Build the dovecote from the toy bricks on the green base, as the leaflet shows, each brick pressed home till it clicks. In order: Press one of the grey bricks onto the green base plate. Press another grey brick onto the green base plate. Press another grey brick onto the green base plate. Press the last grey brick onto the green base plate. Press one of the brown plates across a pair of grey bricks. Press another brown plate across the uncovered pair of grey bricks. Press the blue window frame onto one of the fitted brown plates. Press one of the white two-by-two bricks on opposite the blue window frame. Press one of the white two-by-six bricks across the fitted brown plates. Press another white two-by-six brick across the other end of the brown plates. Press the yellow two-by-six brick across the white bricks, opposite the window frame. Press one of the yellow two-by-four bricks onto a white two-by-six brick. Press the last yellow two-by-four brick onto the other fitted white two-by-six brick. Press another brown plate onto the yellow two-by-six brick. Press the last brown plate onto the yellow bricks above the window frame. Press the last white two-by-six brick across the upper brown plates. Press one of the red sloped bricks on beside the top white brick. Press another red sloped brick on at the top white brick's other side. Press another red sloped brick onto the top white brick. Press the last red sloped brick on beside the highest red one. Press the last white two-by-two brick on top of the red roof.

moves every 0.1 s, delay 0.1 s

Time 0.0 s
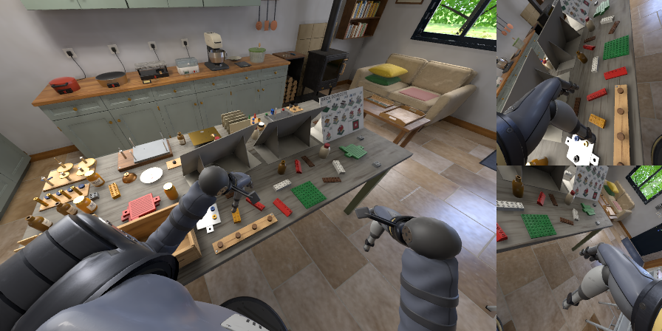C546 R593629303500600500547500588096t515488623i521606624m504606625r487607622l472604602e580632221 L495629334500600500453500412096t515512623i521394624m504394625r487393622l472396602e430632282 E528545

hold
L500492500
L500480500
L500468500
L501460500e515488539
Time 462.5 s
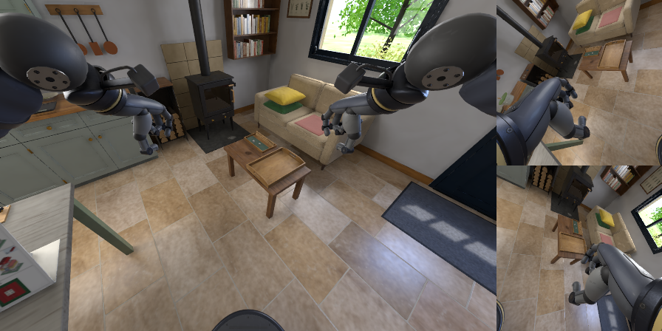C544 R551561331500600500486500599026t516518607i516576607m507543574r490540566l479539559e625533272 L449561329499600500487500401026t516482607i516424608m506456574r490460566l479461559e376546278 E500543

B564505576
B562505574
B559505572
B555504566
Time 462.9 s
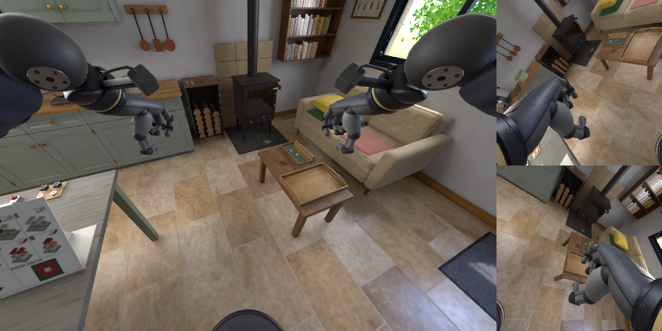C544 R551561331500600500486500599026t516518607i516576607m507543574r490540566l479539559e623533279 L449561329500600500487500401026t516482607i516424608m506456574r490460566l479461559e375546278 E500543

B551504561
B548503556
B544503551
B538503545
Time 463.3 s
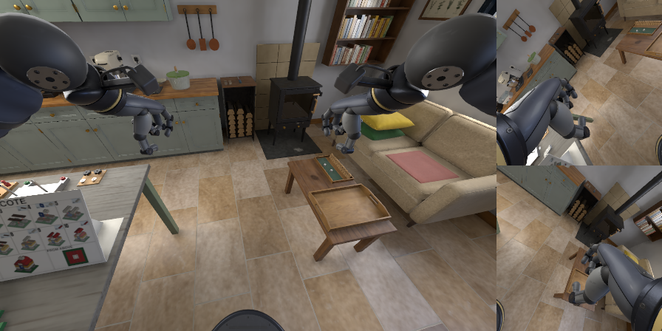C544 R551561331500600500486500599026t516518607i516576607m507543574r490540566l479539559e624533277 L449561329500600500487500401026t516482607i516424608m506456574r490460566l479461559e376546278 E500543

R501500498 B533502539
L500499498 B528502530
B523502524
B517501517
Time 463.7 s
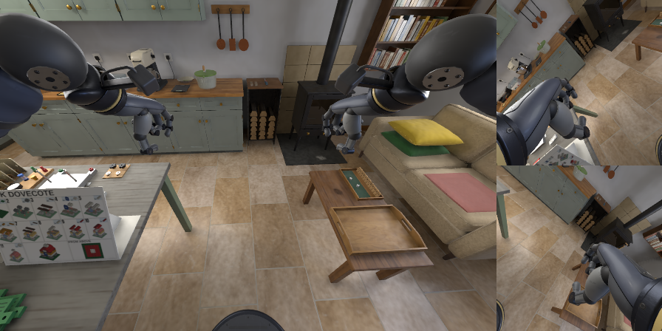C544 R551561330500600500486500599026t516518607i516576607m507543574r490540566l479539559e626533272 L449561329500600500487500401026t516482607i516424608m506456574r490460566l479461559e377546278 E500543

R501499498 L502499498 B511501510
L502499498 B506501505
B503501503
B504501501
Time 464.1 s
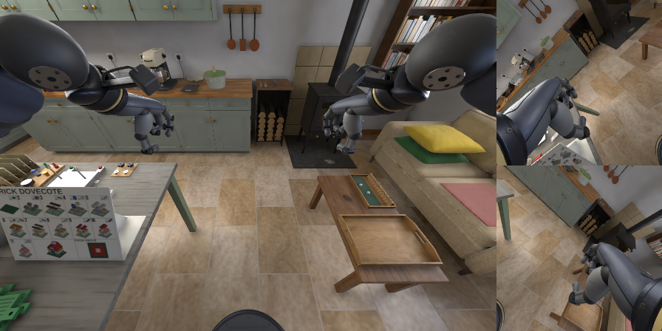C544 R551561330500600500486500599026t516518607i516576607m507543574r490540566l479539559e626533272 L449561329500600500487500401026t516482607i516424608m506456574r490460566l479461559e377546279 E500543

B509501502
B515501501
B521501498
B526501494
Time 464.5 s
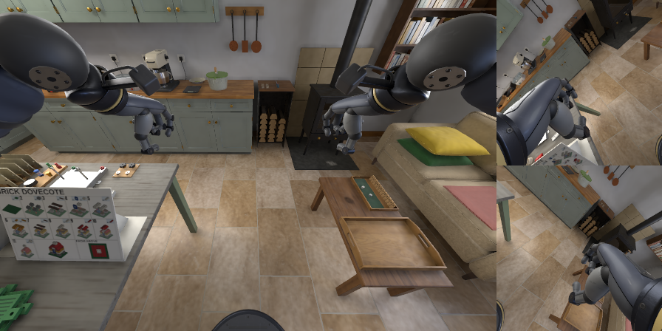C543 R551560330500600500486500599026t516518607i516576607m507543574r490540566l479539559e626533275 L449560329500600500487500401026t516482607i516424608m506456574r490460566l479461559e377546281 E500543

R501501502 B530500492
B535500489
B539500490
B544499491
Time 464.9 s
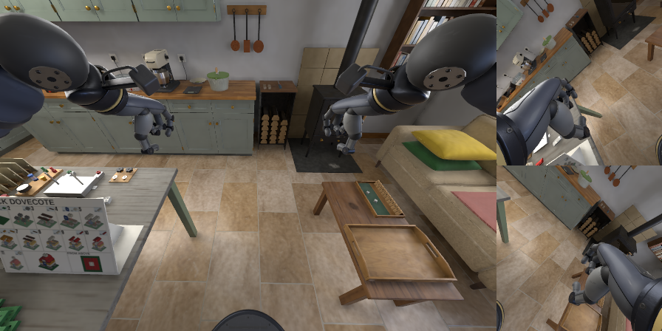C543 R551561330500600500486500599026t516518607i516576607m507543574r490540566l479539559e626533273 L449560329500600500487500401026t516482607i516424608m506456574r490460566l479461559e377546280 E500543

B548499490
B552499492
B555499493
B559498493
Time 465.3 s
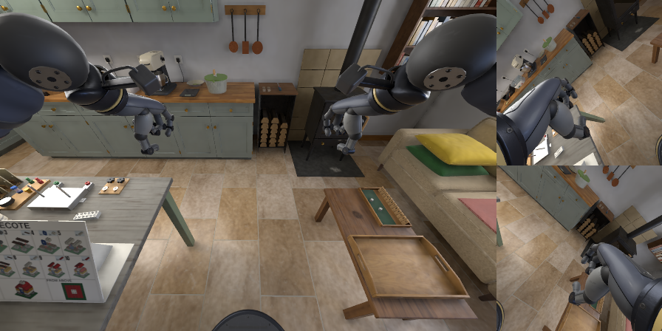C544 R551561330500600500486500599026t516518607i516576607m507543574r490540566l479539559e626533272 L449561329500600500487500401026t516482607i516424608m506456574r490460566l479461559e377546279 E500543

B562498494
B565498497
B568498499
B570498499
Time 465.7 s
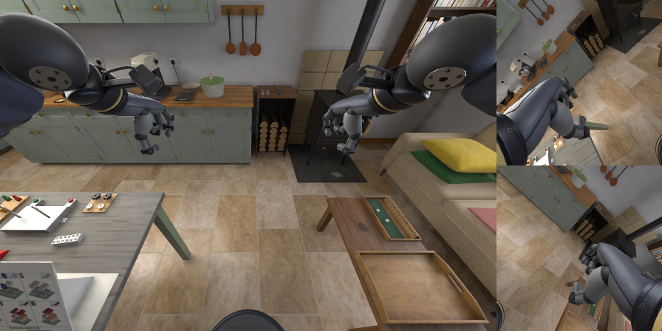C543 R551561330500600500486500599026t516518607i516576607m507543574r490540566l479539559e626533273 L449560329500600500487500401026t516482607i516424608m506456574r490460566l479461559e377546280 E500543

B572498500
B573499501
B574499503
B575499502
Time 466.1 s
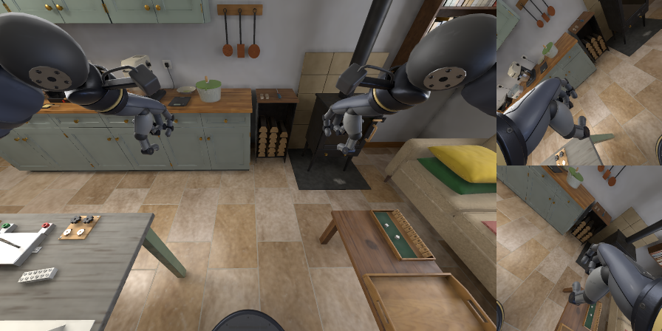C544 R551561330500600500486500599026t516518607i516576607m507543574r490540566l479539559e626533276 L449561329500600500487500401026t516482607i516424608m506456574r490460566l479461559e377546283 E500543

B576499501
B576499502
B576499502
B575500502
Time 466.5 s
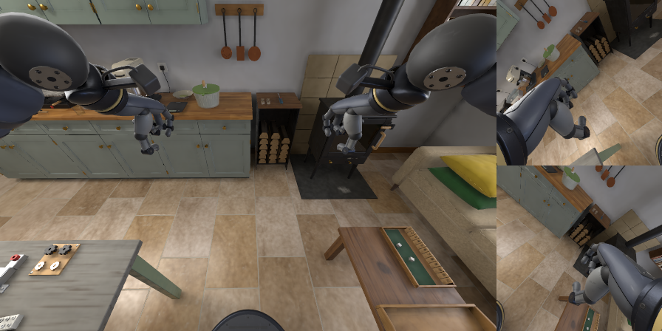C544 R551561330500600500486500599026t516518607i516576607m507543574r490540566l479539559e626533276 L449561329500600500487500401026t516482607i516424608m506456574r490460566l479461559e377546283 E500543

B574500502
B573500501
B572499499
B569499500
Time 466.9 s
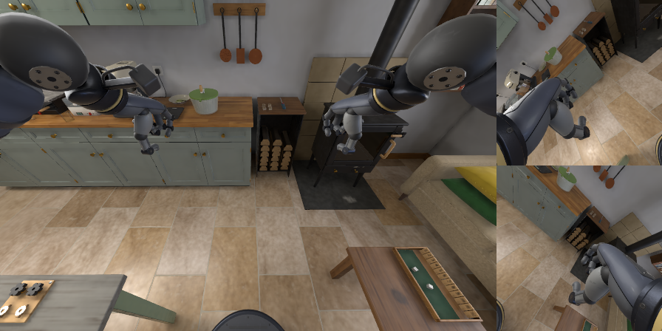C544 R551561330500600500486500599026t516518607i516576607m507543574r490540566l479539559e626533276 L449561329500600500487500401026t516482607i516424608m506456574r490460566l479461559e377546283 E500543

B567500501
B565500502
B562500500
B558500500
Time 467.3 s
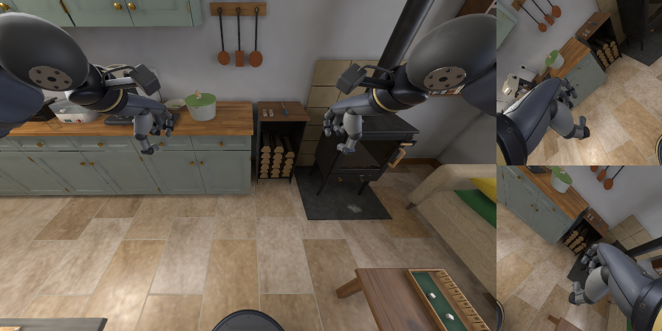C544 R551561330500600500486500599026t516518607i516576607m507543574r490540566l479539559e626533275 L449561329500600500487500401026t516482607i516424608m506456574r490460566l479461559e377546282 E500543

B555500500
B551500500
B547500500
B543500500
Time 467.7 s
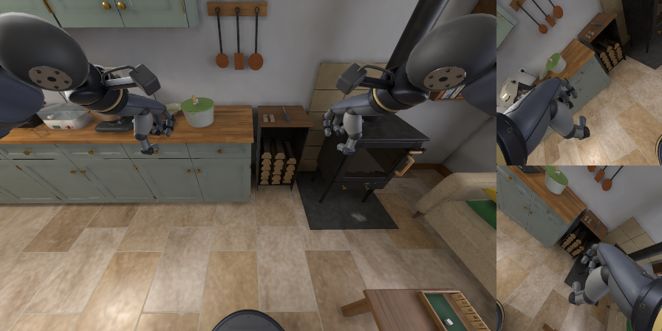C544 R551561330500600500486500599026t516518607i516576607m507543574r490540566l479539559e626533274 L449561329500600500487500401026t516482607i516424608m506456574r490460566l479461559e377546281 E500543

B539500500
B534500500
B530500500
B525500500
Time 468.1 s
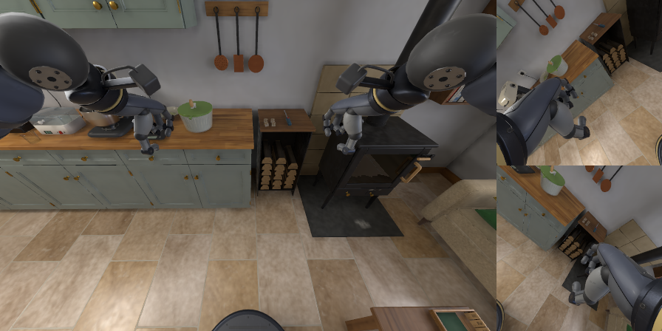C544 R551561330500600500486500599026t516518607i516576607m507543574r490540566l479539559e626533272 L449561329500600500487500401026t516482607i516424608m506456574r490460566l479461559e377546279 E500543

B520500500
B514500499
B509500499
hold
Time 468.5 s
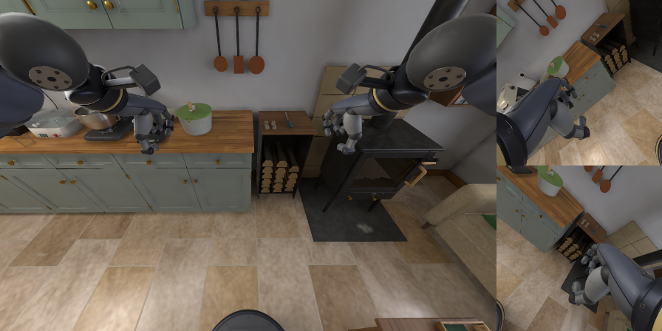C544 R551561330500600500486500599026t516518607i516576607m507543574r490540566l479539559e626533272 L449561329500600500487500401026t516482607i516424608m506456574r490460566l479461559e377546279 E500543

B503500501
B506500506
B512500514
B517500522
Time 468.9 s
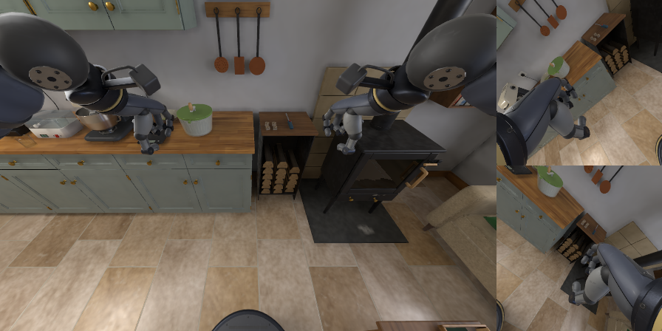C543 R551560330500600500486500599026t516518607i516576607m507543574r490540566l479539559e626533273 L449560330500600500487500401026t516482607i516424608m506456574r490460566l479461559e377546280 E500543

B522500529
R498501503 L498501502 B527501536
B532501542
B536501547
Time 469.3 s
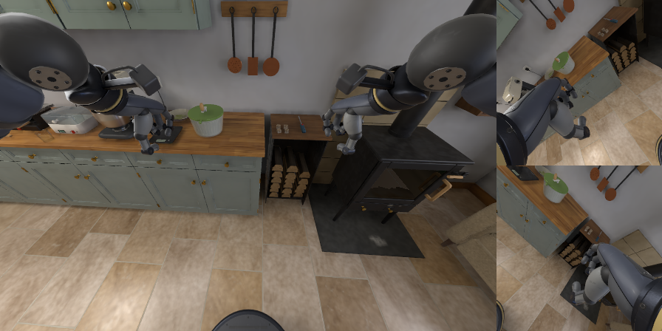C544 R551561330500600500486500599026t516518607i516576607m507543574r490540566l479539559e625533272 L449561329499600500487500401026t516482607i516424608m506456574r490460566l479461559e377546279 E500543

R499500501 B541502553
B545503560
L498501502 B549503563
B553503566
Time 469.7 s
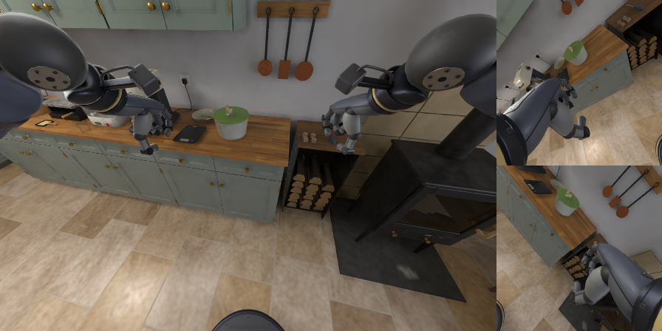C544 R551561330500600500486500599026t516518607i516576607m507543574r490540566l479539559e624533278 L449560329499600500487500401026t516482607i516424608m506456574r490460566l479461559e375546279 E500543

B556504571
R498500501 B559504576
B561505578
B563505580
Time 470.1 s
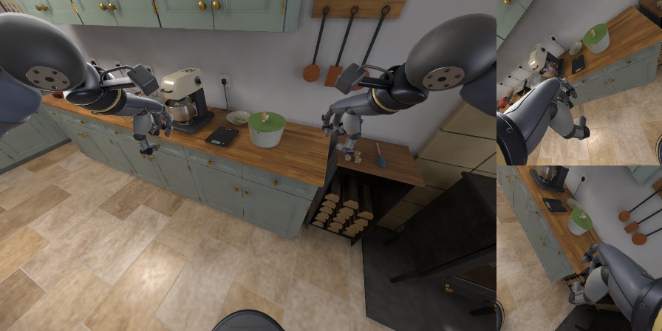C544 R551561331500600500486500599026t516518607i516576607m507543574r490540566l479539559e623533280 L449560329499600500487500401026t516482607i516424608m506456574r490460566l479461559e374546278 E500543

B565505582
B567505582
B568506585
B568506586
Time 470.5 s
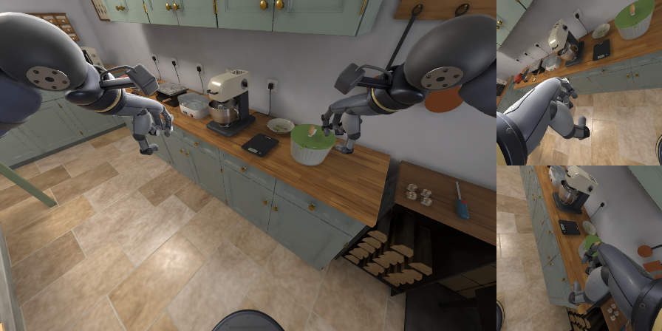C544 R551561331500600500486500599026t516518607i516576607m507543574r490540566l479539559e623533281 L449560329499600500487500401026t516482607i516424608m506456574r490460566l479461559e374546278 E500543

B568506585
B568506583
B567506583
B565506581
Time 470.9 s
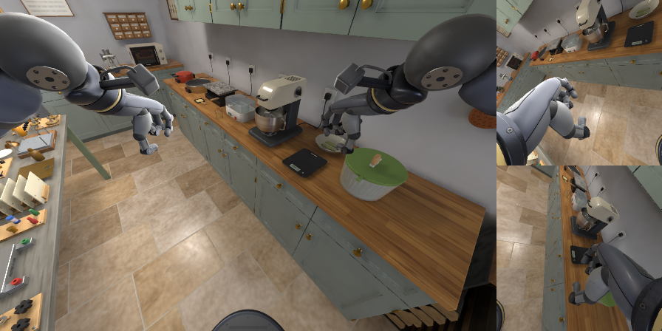C544 R551561331500600500486500599026t516518607i516576607m507543574r490540566l479539559e623533280 L449561329500600500487500401026t516482607i516424608m506456574r490460566l479461559e374546278 E500543

B564505579
B562505576
B560505574
B557505571
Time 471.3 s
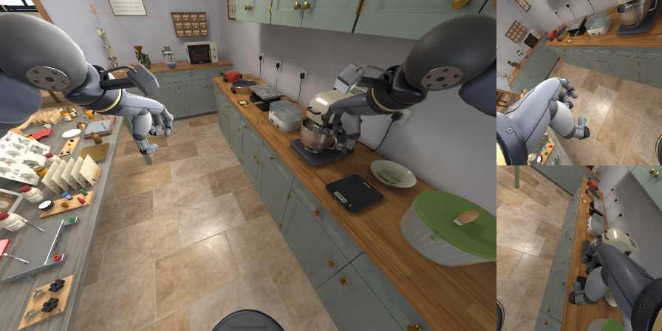C544 R551561331500600500486500599026t516518607i516576607m507543574r490540566l479539559e623533279 L449561329500600500487500401026t516482607i516424608m506456574r490460566l479461559e375546278 E500543

B554504566
B550504561
B546503557
B542503552
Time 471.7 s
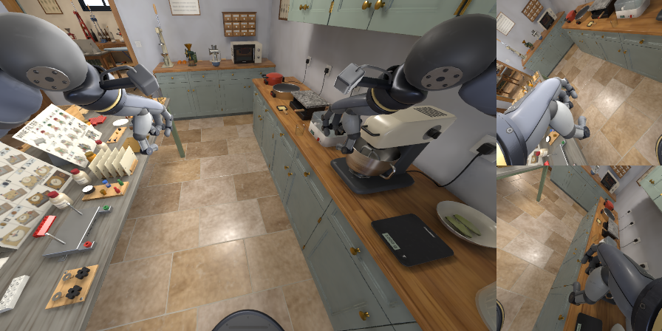C544 R551561331500600500486500599026t516518607i516576607m507543574r490540566l479539559e625533272 L449561329500600500487500401026t516482607i516424608m506456574r490460566l479461559e377546278 E500543

R500499497 B538503546
B534502540
R501499498 L500500499 B529502532
B524502526
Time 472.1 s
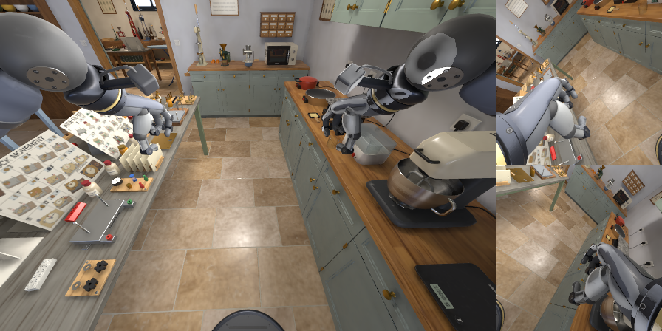C544 R551561330500600500486500599026t516518607i516576607m507543574r490540566l479539559e625533275 L449561329500600500487500401026t516482607i516424608m506456574r490460566l479461559e376546278 E500543

L502499498 B519501520
B513501513
B508501508
L501499498
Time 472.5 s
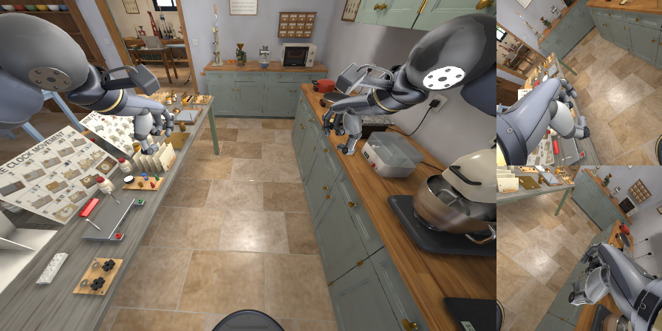C544 R551561330500600500486500599026t516518607i516576607m507543574r490540566l479539559e626533272 L449561329500600500487500401026t516482607i516424608m506456574r490460566l479461559e377546278 E500543

hold
hold
hold
hold
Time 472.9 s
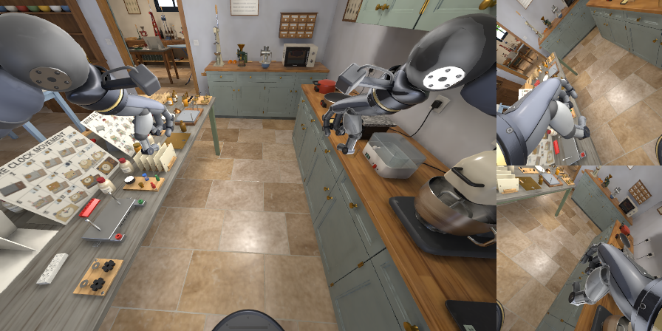C544 R551561330500600500486500599026t516518607i516576607m507543574r490540566l479539559e626533273 L449561329500600500487500401026t516482607i516424608m506456574r490460566l479461559e377546279 E500543

hold
hold
hold
hold
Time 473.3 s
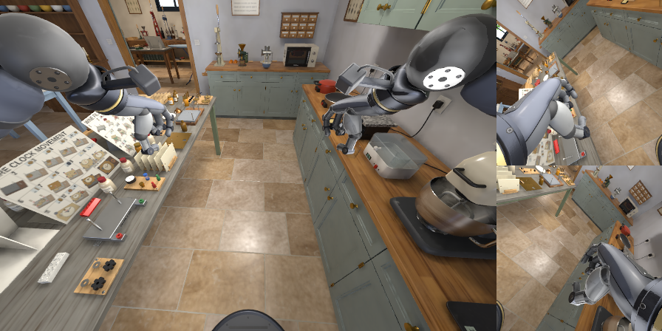C544 R551561330500600500486500599026t516518607i516576607m507543574r490540566l479539559e626533272 L449561329500600500487500401026t516482607i516424608m506456574r490460566l479461559e377546279 E500543

B503500498
B511500492
B523500482
B536499470
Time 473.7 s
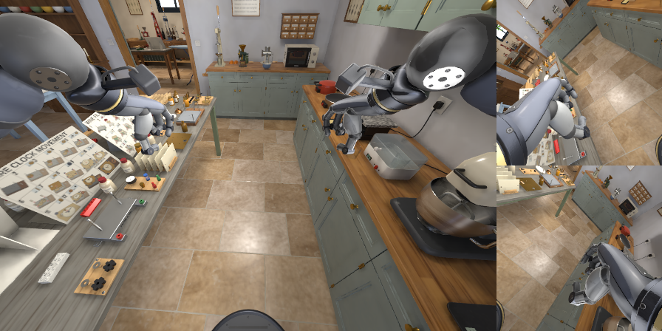C543 R551560331500600500486500599026t516518607i516576607m507543574r490540566l479539559e626533274 L449560330500600500487500401026t516482607i516424608m506456574r490460566l479461559e377546280 E500543

L502502507 B546498459
R503503506 B554497454
B561496451
B565495449
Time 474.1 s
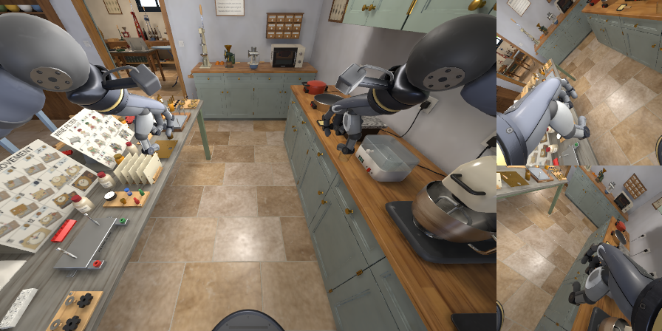C544 R551561330500600500486500599026t516518607i516576607m507543574r490540566l479539559e626533272 L450561329500600500487500401026t516482607i516424608m506456574r490460566l479461559e378546279 E500543

R501500499 B565495450
R501500500 B564495454
B560496459
B554496464
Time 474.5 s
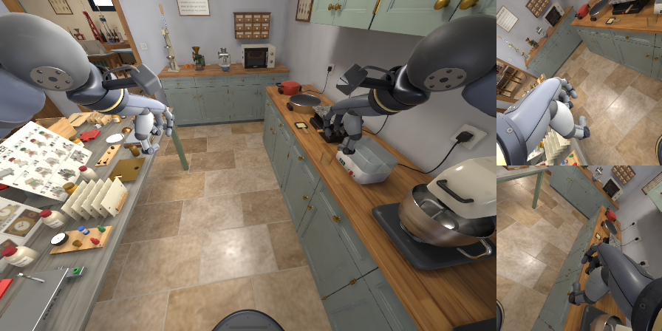C544 R552561330500600500486500599026t516518607i516576607m507543574r490540566l479539559e627533273 L449561329500600500487500401026t516482607i516424608m506456574r490460566l479461559e378546284 E500543

B545497471
B535497479
R499498496 B522498488
R498498496 L498499495 B510498497
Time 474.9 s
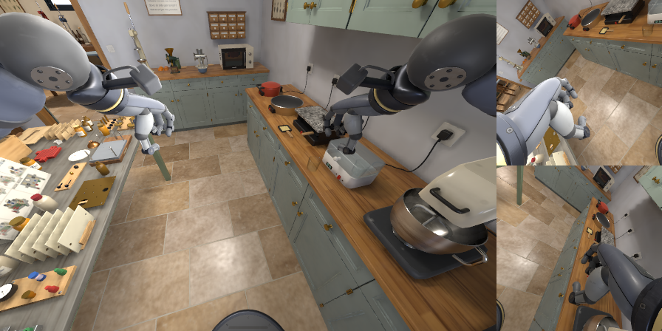C544 R552561330500600499486501599026t516518607i516576607m507543574r490540566l479539559e626533271 L449561329499600500487499401026t516482607i516424608m506456574r490460566l479461559e377545278 E500543

B502498504
B501498508
B502498511
B504498517
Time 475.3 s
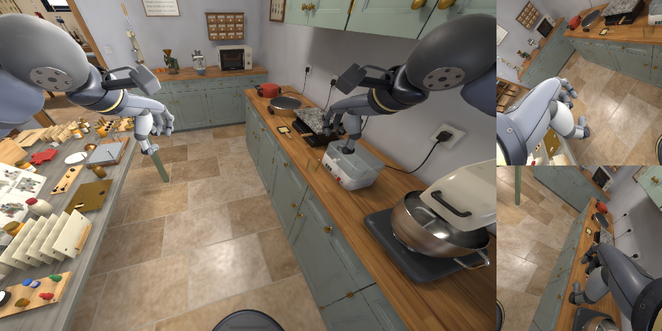C543 R551561331500600500486500599026t516518607i516576607m507543574r490540566l479539559e626533273 L449561329500600500487500401026t516482607i516424608m506456574r490460566l479461559e377546280 E500543

B505498522
B507498529
R498499499 B508498534
L498499498 B509498540
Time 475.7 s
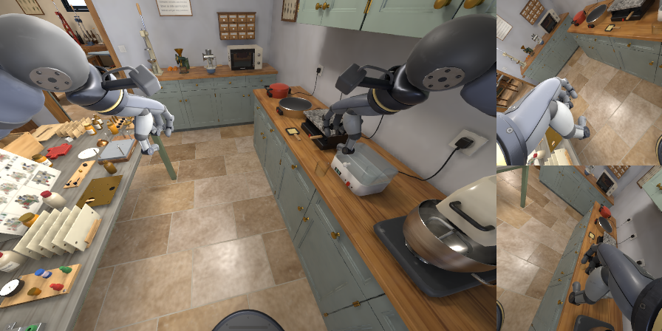C544 R551561330500600500486500599026t516518607i516576607m507543574r490540566l479539559e625533274 L449561329499600500487500401026t516482607i516424608m506456574r490460566l479461559e376546278 E500543

B510498545
B511499550
B513499556
R499500501 L499500500 B514499560
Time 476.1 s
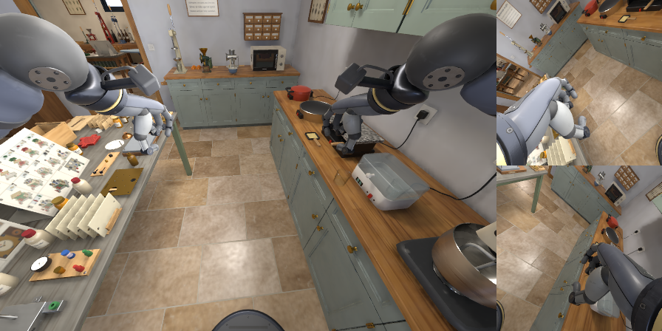C544 R551561330500600500486500599026t516518607i516576607m507543574r490540566l479539559e626533273 L449561329500600500487500401026t516482607i516424608m506456574r490460566l479461559e377546279 E500543

B515499565
B516499570
B517499575
B517500580
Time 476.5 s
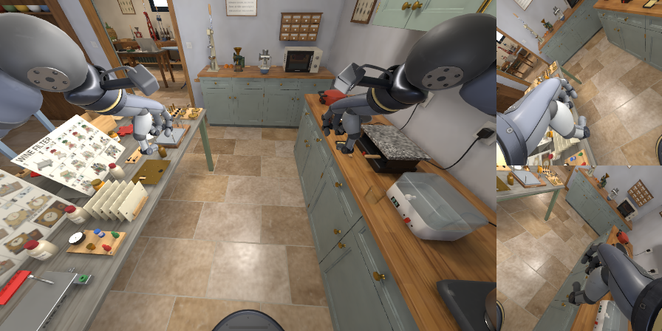C544 R551561331500600500486500599026t516518607i516576607m507543574r490540566l479539559e624533277 L449561329500600500487500401026t516482607i516424608m506456574r490460566l479461559e375546277 E500543

B518500583
R499500500 B519500585
B520500587
R499500500 L499500500 B520501591
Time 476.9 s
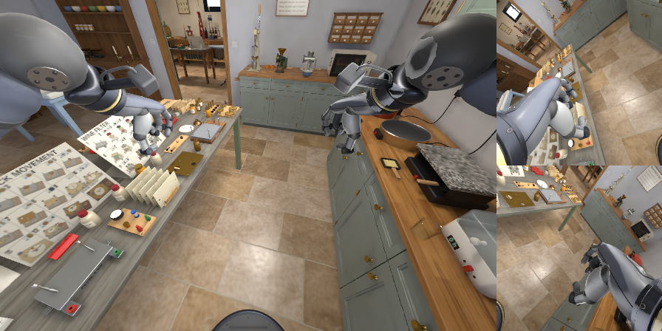C544 R551561331500600500486500599026t516518607i516576607m507543574r490540566l479539559e625533273 L449561329500600500487500401026t516482607i516424608m506456574r490460566l479461559e377546279 E500543

B521501594
B521501596
L499500499 B521501596
B522502598
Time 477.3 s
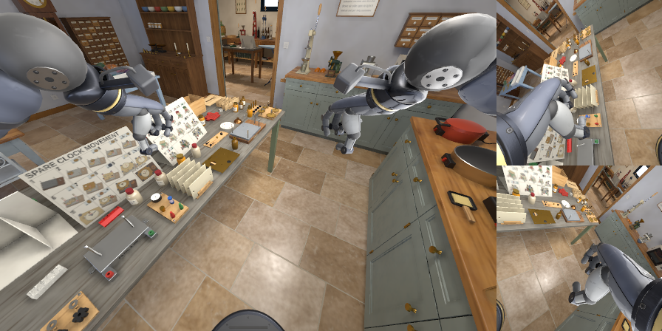C544 R551561331500600500486500599026t516518607i516576607m507543574r490540566l479539559e625533273 L449561329500600500487500401026t516482607i516424608m506456574r490460566l479461559e377546279 E500543

B522502599
B522502599
B522502598
B523502597
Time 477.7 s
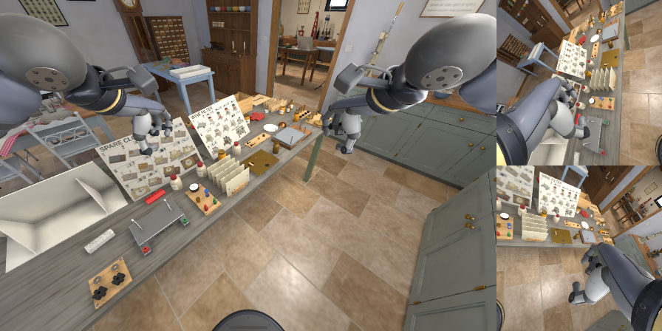C544 R551561331500600500486500599026t516518607i516576607m507543574r490540566l479539559e623533278 L449561329500600500487500401026t516482607i516424608m506456574r490460566l479461559e375546275 E500543

B523502597
B522502596
B522502595
B521502592
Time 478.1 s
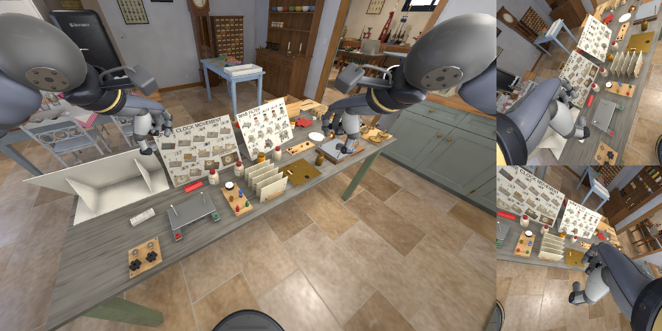C544 R551561331500600500486500599026t516518607i516576607m507543574r490540566l479539559e623533278 L449561329500600500487500401026t516482607i516424608m506456574r490460566l479461559e375546276 E500543

B521502590
B520502587
B520502584
B519502581
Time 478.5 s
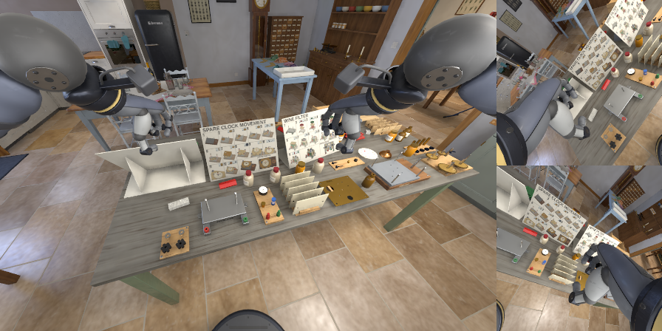C544 R551561331500600500486500599026t516518607i516576607m507543574r490540566l479539559e624533277 L449561329500600500487500401026t516482607i516424608m506456574r490460566l479461559e375546276 E500543

B519502578
B518502574
B517502570
B515502565
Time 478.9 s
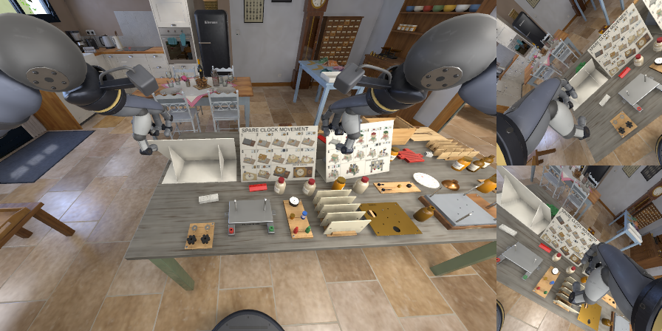C544 R551561331500600500486500599026t516518607i516576607m507543574r490540566l479539559e624533276 L449561329500600500487500401026t516482607i516424608m506456574r490460566l479461559e375546276 E500543

B514502561
L501499499 B514502556
R501500499 B513502551
B511501545
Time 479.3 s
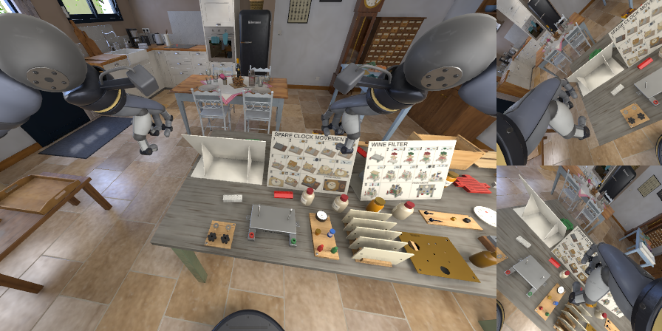C544 R551561331500600500486500599026t516518607i516576607m507543574r490540566l479539559e624533276 L449561329500600500487500401026t516482607i516424608m506456574r490460566l479461559e376546277 E500543

B510501540
R501499498 L501500499 B509501536
B508501532
B507501527
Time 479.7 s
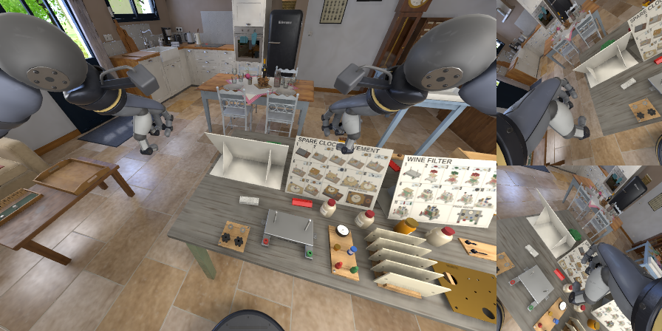C544 R551561330500600500486500599026t516518607i516576607m507543574r490540566l479539559e625533274 L449561329500600500487500401026t516482607i516424608m506456574r490460566l479461559e376546278 E500543

B506501522
B504501516
R501500499 L501499500 B502501511
B501501506
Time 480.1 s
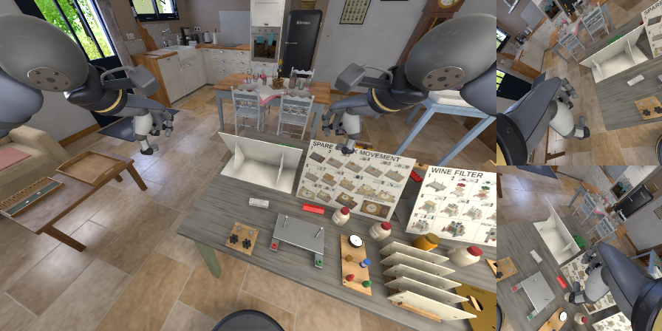C544 R551561330500600500486500599026t516518607i516576607m507543574r490540566l479539559e626533272 L449561329500600500487500401026t516482607i516424608m506456574r490460566l479461559e377546278 E500543

L501499499
hold
hold
hold
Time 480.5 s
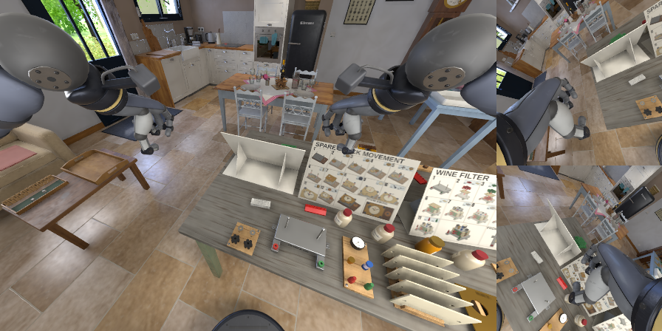C544 R551561330500600500486500599026t516518607i516576607m507543574r490540566l479539559e626533272 L449561329500600500487500401026t516482607i516424608m506456574r490460566l479461559e377546279 E500543

Lt500501501i500499502 B500500500
Lt501504507i500493509m499500509
Lt502514515i502483516m499491530
Lt499523515i505475514m499462547
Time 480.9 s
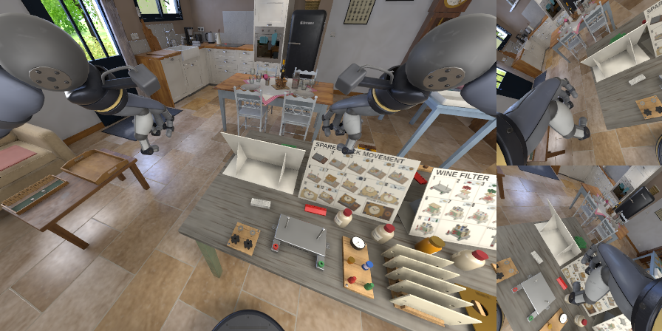C544 R551561330500600500486500599026t516518607i516576607m507543574r490540566l479539559e626533272 L449561329500600500487500401036t517487615i516415618m505456586r490460566l479461559e377546279 E500543

Lt497525508m501447540
Lt499516502i503490500m501450520
Lt500506500i503497499m501471503
Lt500502500m500487499
